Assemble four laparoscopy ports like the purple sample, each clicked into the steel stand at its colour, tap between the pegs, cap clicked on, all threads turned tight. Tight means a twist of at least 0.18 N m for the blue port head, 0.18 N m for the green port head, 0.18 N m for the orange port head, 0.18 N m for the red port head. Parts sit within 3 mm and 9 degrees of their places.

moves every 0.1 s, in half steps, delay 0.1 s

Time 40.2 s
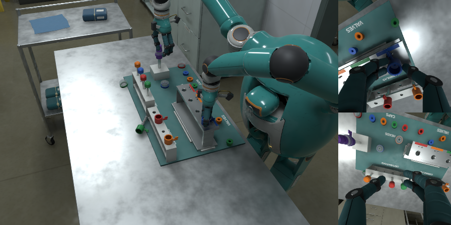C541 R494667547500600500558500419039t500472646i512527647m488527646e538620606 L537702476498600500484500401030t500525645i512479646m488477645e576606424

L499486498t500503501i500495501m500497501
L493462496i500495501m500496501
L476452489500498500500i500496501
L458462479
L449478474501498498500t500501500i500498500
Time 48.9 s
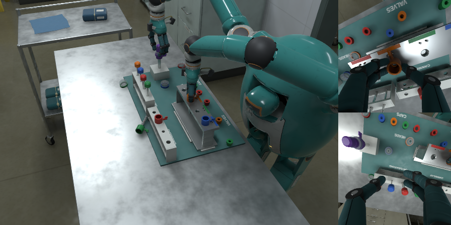C541 R489674559500600500558500419039t500472646i512527647m488527646e546617609 L523701511500600502491502400026t500523645i512480645m488480646e567617455

hold
Li500499500
hold
R499500498500498500500t500499500i500502500m500501501 L500498500
R495502486498480499500 L501478498
R491504473497456497500m500501500e468520498 L499458496
R486508459497430497500 L502460486500498500500
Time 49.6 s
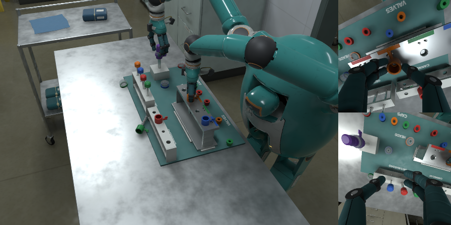C541 R489675558500600499566499425041t500471646i512528647m488528647e543618608 L524698511500600502491502400029t500524645i512478645m488478646e568615455

R481510447495410497500 L504476476500496500500t500501500i500498500m500498500
R479510439493400494500 L506482460500494500500t500502500i500497501
R478510436493396494500 L507478450500492500500t500502500m500498500
R478512436493394496500 L506482452500492500500t500502500i500498501
R480512437490394497500 L507490456501494498500m500499500
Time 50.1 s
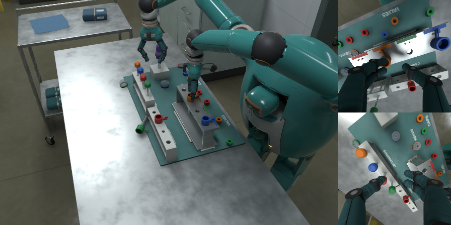C541 R484677543508600496600492502041t500471646i512529647m488528646e525627601 L525691502499600502496502400033t500525645i512476646m488476646e571608446

R479510439488394499500 L512490439499490498500i500499500
R477510438486396498500 L515486413498484499500
R480510437484396498500 L518482391498482499500
R480510437484396498500e449528449 L520482383500482500500
R478510441484396500500e454524447 L521482381498480499500
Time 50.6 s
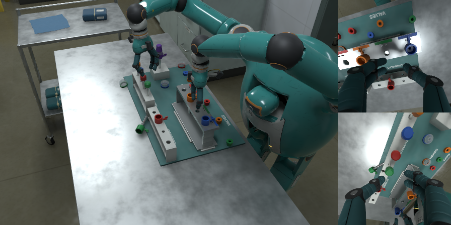C541 R478680526515599494554497584041t500471646i512529647m488528646e509635589 L529687480500600502508502400034t500526645i512475646m488475646e579601427

R480510443482398499500e457528445 L521482381498480499500
R483510448482406499500e464526449 L520480383498480499500
R484512450484420500500 L521480381498480499500
R487512462487444501500 L523480382498480499500
R491518473492460500500 L523484382499480498500
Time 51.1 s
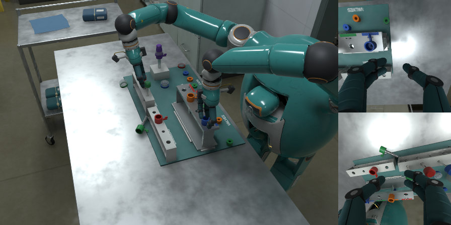C541 R473683511521598494473512596041t500471646i512529647m488528646e500642575 L536682449499600501527501404034t500526645i512475646m488475646e594597405

R492530477489462501500 L520482383499482498500
R489550472487452501500 L521480381498482499500
R485580461484436500500 L521480381498480499500
R484600452479424501500 L521482381498480499500
R482608450477420502500 L523482382498480499500
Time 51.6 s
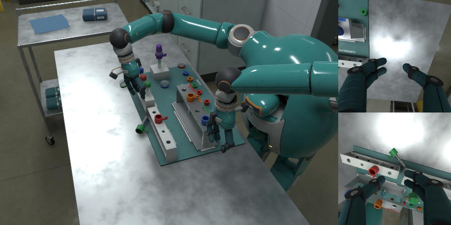C541 R470697502525597493433522571041t500471646i512529647m488528646e496652568 L542677417500600501544501410034t500526645i512475646m488475646e610599390

R483604454477424502500 L522480384498480499500e549508470
R490582468485448502500 L519484395498482499500e541504480
R496554484492472500500 L516486415498486499500e525510482
R498524493496488501500 L511490451498492499500e515506490
hold
